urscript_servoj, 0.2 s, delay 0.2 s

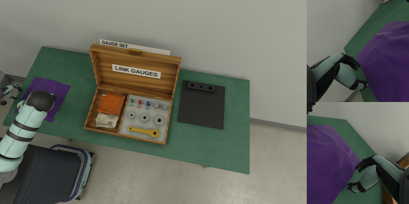R joints 106 46 -122 125 58 -71 146, 432 -120 72, 0 0 -100, 100 -3 0, 44, tips 13 11 104, 18 68 106, 3 68 105. L joints 94 51 -106 122 61 -77 132, 445 110 73, 0 0 -100, -100 3 0, 43, tips 12 -11 105, 18 -68 105, 3 -67 105. Torso joints 296. Base. Camera 167 -817 1107, 35 7 -93, 20 -98 0
servoj([1.8583, 0.8027, -2.1344, 2.1812, 1.0082, -1.2402, 2.5440]) # right
rq_move(115) # right
set_thumb([0.013, 0.011, 0.104]) # right
set_index([0.018, 0.068, 0.106]) # right
set_middle([0.003, 0.068, 0.105]) # right
servoj([1.6328, 0.8841, -1.8583, 2.1324, 1.0595, -1.3517, 2.2975]) # left
rq_move(117) # left
set_thumb([0.012, -0.011, 0.105]) # left
set_index([0.018, -0.068, 0.105]) # left
set_middle([0.003, -0.067, 0.105]) # left
set_torso([0.296])
set_base([0.000, 0.000, 0.0000])

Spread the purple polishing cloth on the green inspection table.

servoj([1.7037, 0.7499, -2.0923, 2.0192, 0.9539, -1.2343, 2.5136]) # right
rq_move(114) # right
set_index([0.018, 0.067, 0.106]) # right
servoj([1.5281, 0.8247, -1.8681, 1.9592, 0.9308, -1.2138, 2.1791]) # left
rq_move(118) # left
set_thumb([0.012, -0.012, 0.105]) # left
set_torso([0.297])
